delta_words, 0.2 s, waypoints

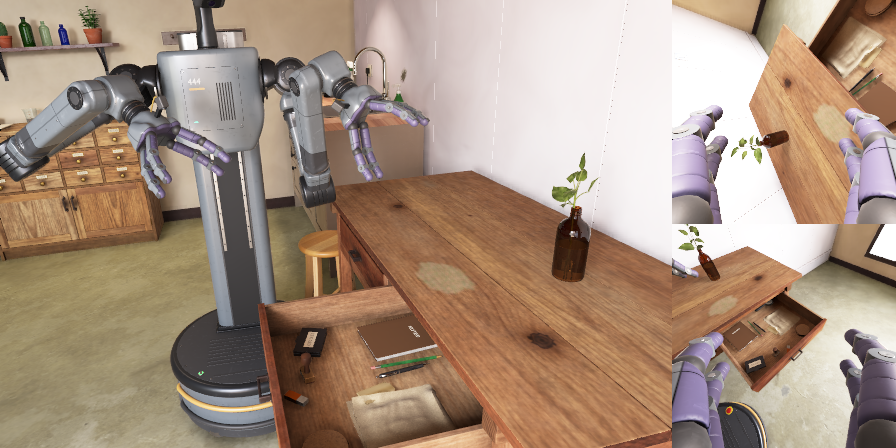R -325 252 1002, 67 63 -38, -50 1 -87, 151, tips 22 -87 176, 22 87 176, -22 87 176, -22 -87 176. L 123 235 1080, 55 64 -54, -55 76 34, 151, tips 22 88 176, 22 -88 176, -22 -88 176, -22 88 176. Camera 765, -2 36 93, 100 5 0

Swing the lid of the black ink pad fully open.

R right 0 L left 28 down 47 near 11 tipnear 2 ccw 1 tipleft 11
